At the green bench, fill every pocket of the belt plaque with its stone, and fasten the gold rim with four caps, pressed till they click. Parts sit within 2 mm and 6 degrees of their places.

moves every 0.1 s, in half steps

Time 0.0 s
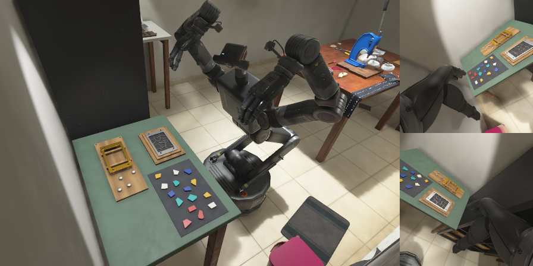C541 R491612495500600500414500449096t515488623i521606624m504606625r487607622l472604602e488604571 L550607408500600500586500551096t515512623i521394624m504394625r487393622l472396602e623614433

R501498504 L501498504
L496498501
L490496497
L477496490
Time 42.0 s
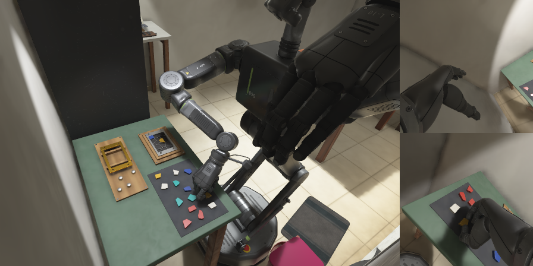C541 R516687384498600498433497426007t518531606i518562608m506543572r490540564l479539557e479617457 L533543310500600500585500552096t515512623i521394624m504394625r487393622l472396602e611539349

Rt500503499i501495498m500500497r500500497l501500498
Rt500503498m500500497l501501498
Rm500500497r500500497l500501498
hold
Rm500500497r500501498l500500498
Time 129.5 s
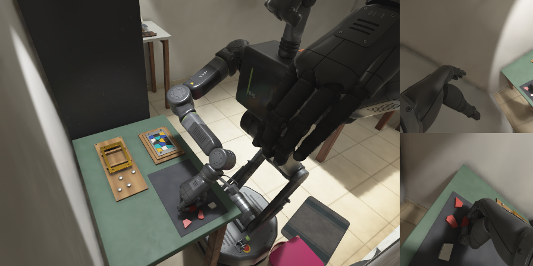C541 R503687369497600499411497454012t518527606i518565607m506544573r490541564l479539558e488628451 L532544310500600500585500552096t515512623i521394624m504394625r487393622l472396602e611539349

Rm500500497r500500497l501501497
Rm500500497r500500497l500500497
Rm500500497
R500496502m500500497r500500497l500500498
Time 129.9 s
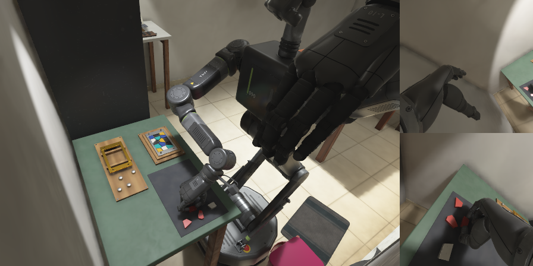C541 R503687370497600499411497454011t518528606i517565608m506544569r490541561l479539555e488628451 L532543310500600500585500552096t515512623i521394624m504394625r487393622l472396602e611539349

R500488502
R499476504500502500500m500500497
R497464512500508500500r499501498l500501499
R493456523500520500500
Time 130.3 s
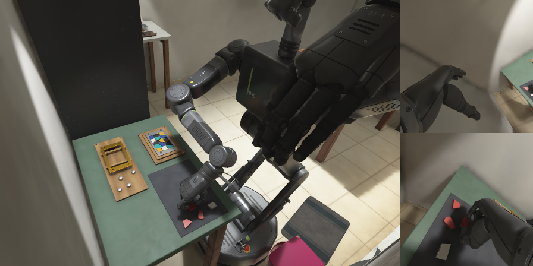C541 R503683370497600499410497456011t518528607i517565608m506544566r490541559l479540553e487626451 L532544310500600500585500552096t515512623i521394624m504394625r487393622l472396602e611539349

R482458543500540500500
R473468561500558500500e493492504
R466482576500572500500e492494506
R462492582500578500500e488486507
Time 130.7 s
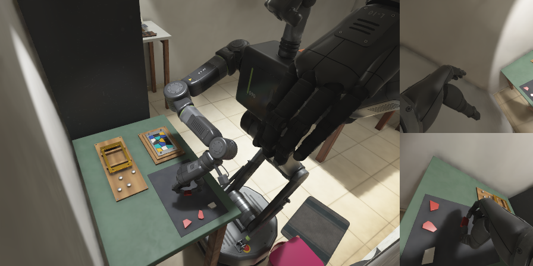C541 R498677381497600499400497491011t518528607i517565608m506544565r490541558l478540553e485624452 L533543310500600500585500552096t515512623i521394624m504394625r487393622l472396602e611539349

R462498583502582500500e486482509
R459498585502584500500e480462508
R461498585502582500500e475446511
R459498585502582500500e474442516
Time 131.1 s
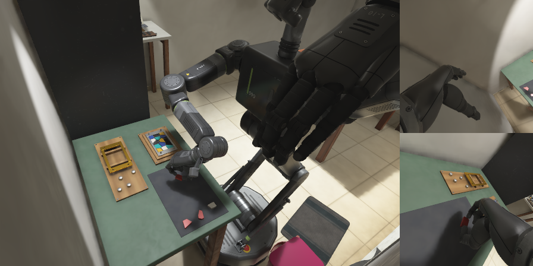C541 R490677398497600501412497547011t518528607i517565608m506544565r490541558l478540553e480617455 L532544310500600500585500552096t515512623i521394624m504394625r487393622l472396602e611539349

R459498587502584500500e474448523
R459498585500584500500e473448529
R461498587500584498500e471440534
R461498587500584498500e472436539
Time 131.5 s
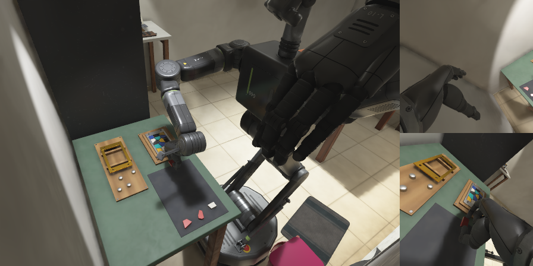C541 R482677415498600503453497588011t518528607i517565608m506544565r490541558l478540553e474606461 L532544310500600500585500552096t515512623i521394624m504394625r487393622l472396602e611539349

R461498585500582500500e472454551
R459498585500584500500e472472559
R459498587500584498500e471482571
R459498585500582498500e473490580
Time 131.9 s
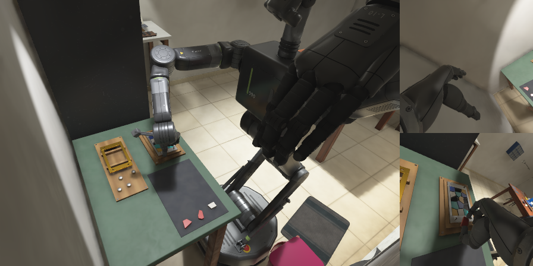C541 R474677432500600503510497599011t518528607i517565608m506544565r490541558l478540553e468598474 L532543310500600500585500552096t515512623i521394624m504394625r487393622l472396602e611539349

R461500585500582498500e476500593
R461498587500582500500
R464502584500580500500
R465510580502576500500
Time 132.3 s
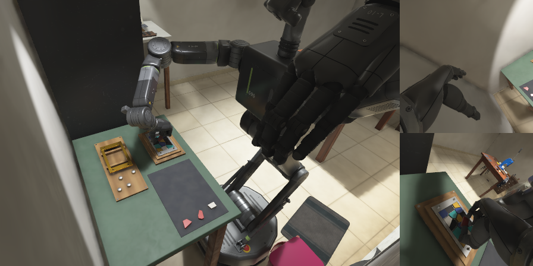C541 R466677450502600502563497577011t518528607i517565608m506544565r490541558l478540553e464599494 L532543310500600500585500552096t515512623i521394624m504394625r487393622l472396602e611539349

R470516565500562500500
R478518550500546500500
R489516528500526500500
R497512512500510500500
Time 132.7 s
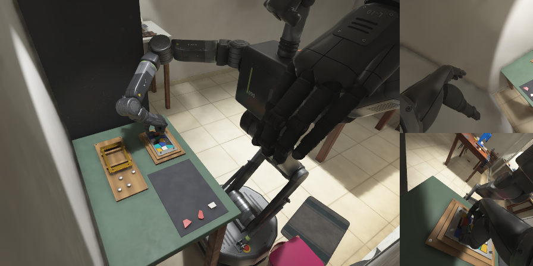C541 R461681460503600502586496551011t518528607i517565608m506544565r490541558l478540553e464601507 L532543311500600500585500552096t515512623i521394624m504394625r487393622l472396602e611539349

hold
hold
hold
R500498502500500500500
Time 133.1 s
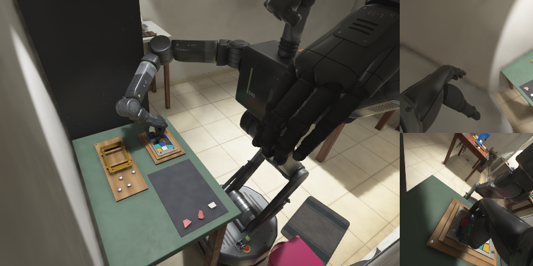C541 R461682460503600502587496550011t518528607i517565608m506544565r490541558l478540553e464602507 L532543310500600500585500552096t515512623i521394624m504394625r487393622l472396602e611539349

hold
R501498502
hold
R501500502
R500502502
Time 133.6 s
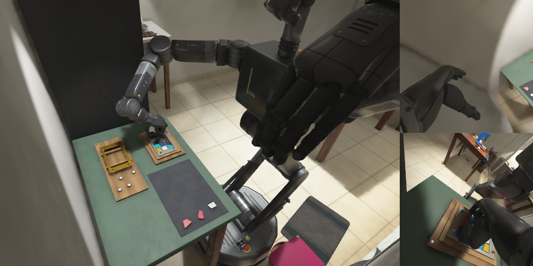C541 R461682460503600502587496550011t518528607i517565608m506544565r490541558l478540553e464602507 L532543310500600500585500552096t515512623i521394624m504394625r487393622l472396602e611539349

R500506502
R500506500
R502508500
R501508502
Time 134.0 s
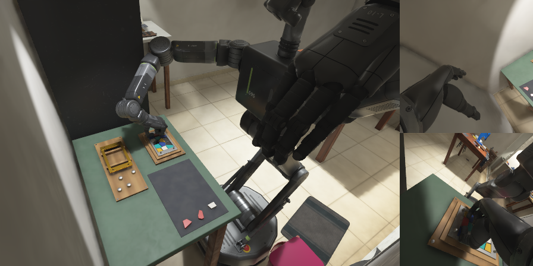C541 R461684460503600502587496550011t518528607i517565608m506544565r490541558l478540553e464603506 L532543310500600500585500552096t515512623i521394624m504394625r487393622l472396602e611539349

R501506502
hold
hold
R501500502
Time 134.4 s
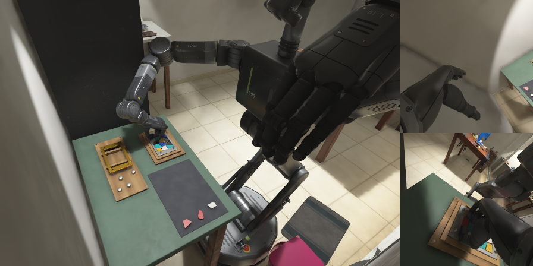C541 R461684460503600502587496550011t518528607i517565608m506544565r490541558l478540553e464603506 L532543310500600500585500552096t515512623i521394624m504394625r487393622l472396602e611539349

hold
hold
Rt499502499i501496498m500501499r500501500l500501500
Rt499501500i500499500m500501500l500501500
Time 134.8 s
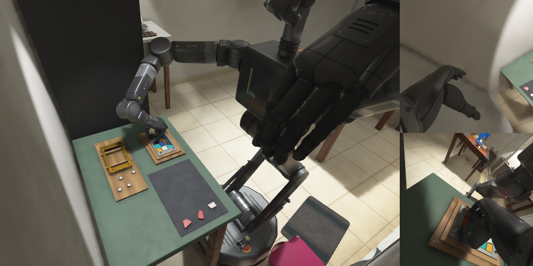C541 R461684460503600502587496550011t518528607i517565608m506544565r490542558l478541553e464603506 L532543310500600500585500552096t515512623i521394624m504394625r487393622l472396602e611539349

Rt500499500i500501500m500499500r500499500l500499500
Rt500498500i500502500m500499501r500499500l500499500
Rt500497500i500503500
hold
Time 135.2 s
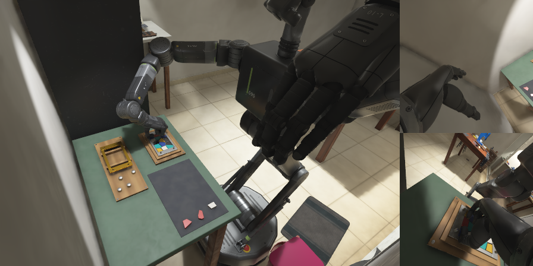C541 R461684460503600502587496550014t517526606i517567608m506543565r490541558l478540553e464603506 L532543310500600500585500552096t515512623i521394624m504394625r487393622l472396602e611539349

hold
R500492502
R500484500500498500500
R504474493500490500500m500500502r500500502l501500502
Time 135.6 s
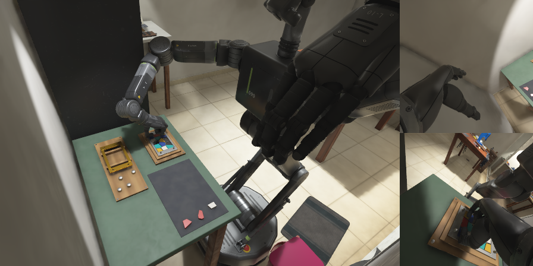C541 R461683460503600502586496551015t517525606i517568608m506543565r490541558l478540553e464603507 L532543310500600500585500552096t515512623i521394624m504394625r487393622l472396602e611539349

R510470484500480500500t499497500i499503500m500500505l501498503
R520474468500460500500m500500506r500501504l501499505
R528480451500442500500m500500506r500500504
R533488440500428500500e503484417
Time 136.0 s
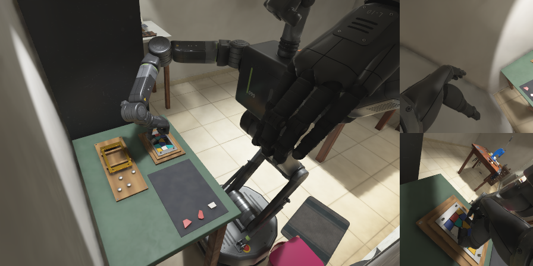C541 R465678452503600503566496575019t517523606i517571608m506543572r490541563l479539557e464600499 L532543310500600500585500552096t515512623i521394624m504394625r487393622l472396602e611539349

R534494434500420500500m500500503r500500502l500500502
R536498433500418500500r500500502
R538498433500418500500r500500502l500500502
R538498435498420500500
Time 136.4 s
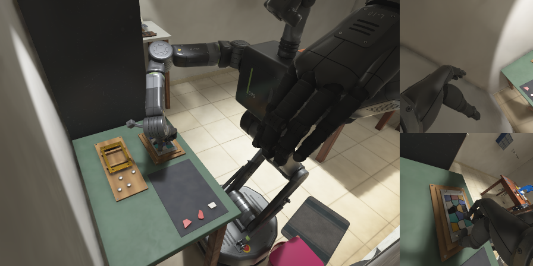C541 R472678438501600504513496599019t517522606i517571608m506543574r490541565l478539559e466598481 L532544310500600500585500552096t515512623i521394624m504394625r487393622l472396602e611539349

R538498435498418500500r500499501
R536498434500418500500r500499501
R536498434500418500500
R536498434498420500500
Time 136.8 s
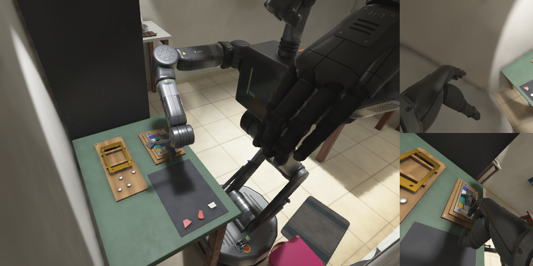C541 R479678424499600504455496589020t517522606i517571608m506543574r490540566l478539560e472596466 L533544310500600500585500552096t515512623i521394624m504394625r487393622l472396602e611539349

R536498434498418500500e529478447
R536498434498418501500
R536498434498418501500
R536498434500418500500
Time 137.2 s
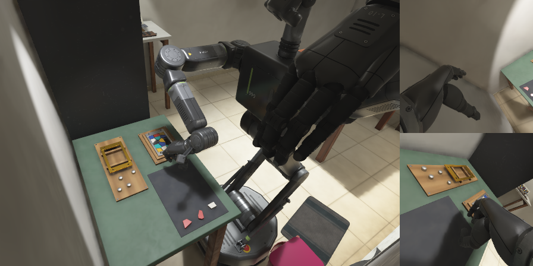C541 R487678410497600502413497550020t517522606i517571608m506543574r490540566l478539560e477592456 L533544310500600500585500552096t515512623i521394624m504394625r487393622l472396602e611539349

R536498434500418500500e515494479
R536498434498418500500e510508486
R535498436498420500500e498524500
R535500436498420500500e498518501
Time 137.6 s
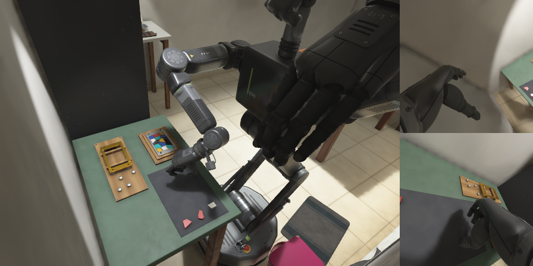C541 R494678395497600501400497493020t517522606i517571608m506543574r490540566l478539560e480593453 L533544310500600500585500552096t515512623i521394624m504394625r487393622l472396602e611539349

R534498434498418500500
R534498434498418500500e500496500
R536498434498418500500e494512507
R534498434498418500500e494512507
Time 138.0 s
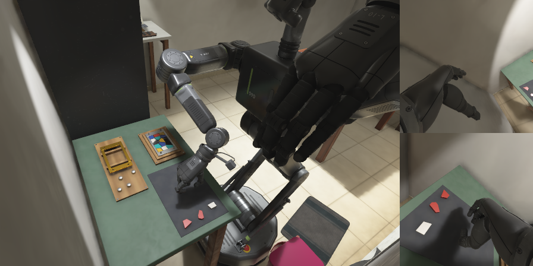C541 R502678381497600499421497439020t517522606i517571608m506543574r490540566l478539560e479594453 L533543310500600500585500552096t515512623i521394624m504394625r487393622l472396602e611540349

R532496434499420498500e497500505
R531506437499420498500e503504495
R531510439499424498500e500524498
R526518451498438500500e500542498
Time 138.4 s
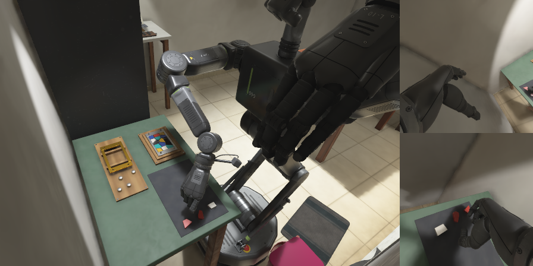C541 R508680368499600498465498406020t517522606i517571608m506543574r490540566l478539560e479596453 L533544310500600500585500552096t515512623i521394624m504394625r487393622l472396602e611539349

R517520461498454500500e500550502
R509520480499472498500e500546502
R504514493e499534504
R500506500
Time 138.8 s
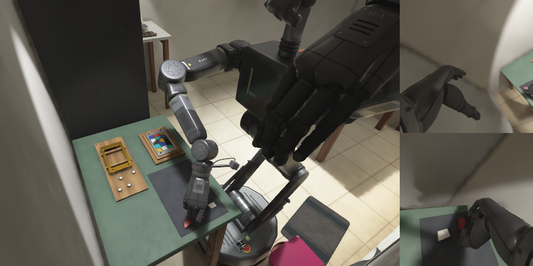C541 R510684363500600497482497402020t517522606i517571608m506543574r490540566l478539560e479604453 L532544310500600500585500552096t515512623i521394624m504394625r487393622l472396602e611539349

R501502504498500500500
hold
hold
R500498502
R500502502
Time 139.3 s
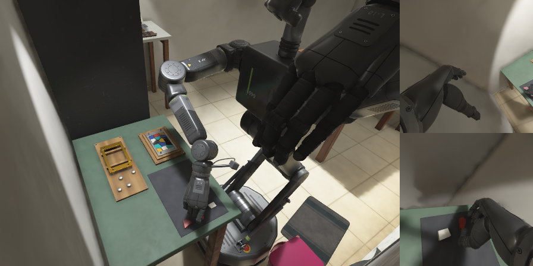C541 R510684364500600497482497402020t517522606i517571608m506543574r490540566l478539560e479605454 L532543310500600500585500552096t515512623i521394624m504394625r487393622l472396602e611539349

R500508502
R501514502500498500500
R501512502
R500508502
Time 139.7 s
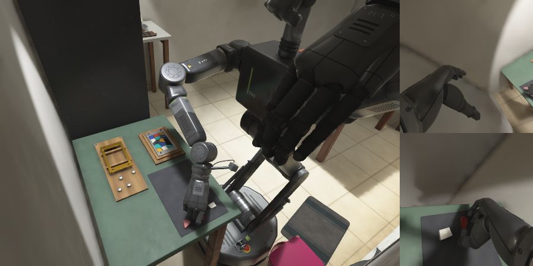C541 R510686363500600497483497401020t517522606i517571608m506543574r490540566l478539560e480607453 L532544310500600500585500552096t515512623i521394624m504394625r487393622l472396602e611539349

R500504502
hold
hold
Rt501503500i501497500
Rt501505500i501494500
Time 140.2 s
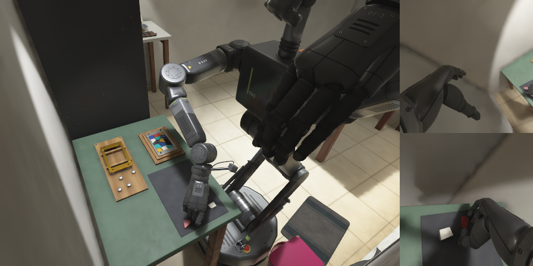C541 R510687363500600497483497401019t517523606i517571608m506543574r490540566l478539560e480607453 L532544310500600500585500552096t515512623i521394624m504394625r487393622l472396602e611539349

hold
Ri500495500
R501498504t500499499i500498499
Rt500502499i501496498m500500498r500501498l501500498
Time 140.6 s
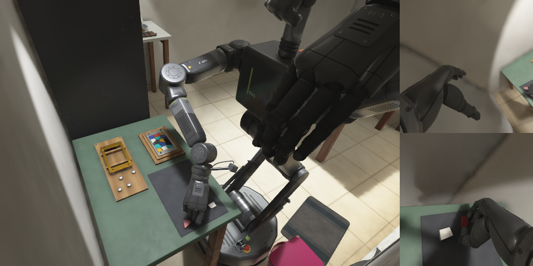C541 R510687363500600497483497401014t517525607i517566609m506543574r490540566l478539560e480607453 L532543310500600500585500552096t515512623i521394624m504394625r487393622l472396602e611539349

Rm500500497r500500497
Rt500505499i501496499m500500497l501500497
Rm500500497r500500497l501500497
Ri500495498m500500497r500500497
